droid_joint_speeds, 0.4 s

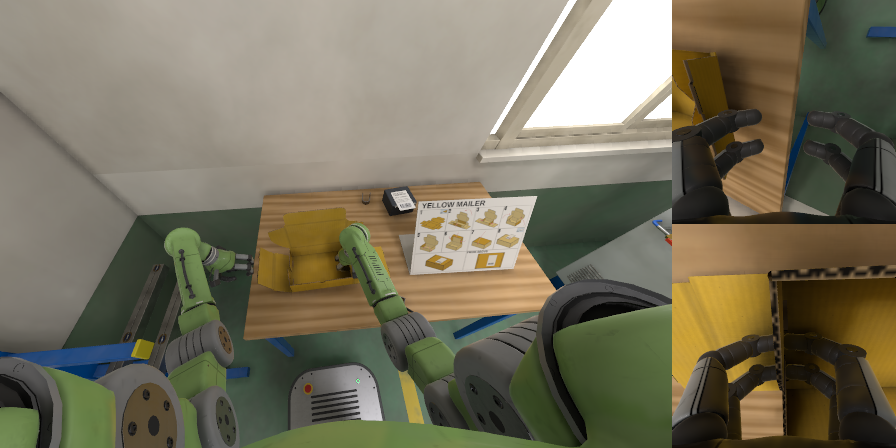R joints -12 -8 41 58 30 -101 -47, 510 -113 6, 13 0 -99, -1 100 0, 0, tips 18 -8 130, 18 6 130, -18 7 129, -18 -7 129. L joints 23 -2 46 52 64 -125 -65, 501 284 66, 5 -35 -94, -2 94 -35, 45, tips 18 30 131, 18 -30 131, -18 -30 130, -18 30 131. Torso joints 810. Base. Head -7 53. Camera 107 -8 829, 60 -8 -80, -12 -99 0

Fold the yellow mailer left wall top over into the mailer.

[-0.02, -0.21, 0.10, 0.12, -0.14, 0.25, -0.07, 1.00, 0.000, 0.000, 0.000, 0.000, 0.000, 0.000, 0.000, 0.000, 0.000, 0.000, 0.000, 0.000, -0.25, -0.02, -0.30, 0.17, -0.24, 0.39, -0.03, 0.65, 0.000, 0.000, 0.000, 0.000, 0.000, 0.000, 0.000, 0.000, 0.000, 0.000, 0.000, 0.000, -0.006, 0.000, 0.000, 0.000, 0.00, 0.00]
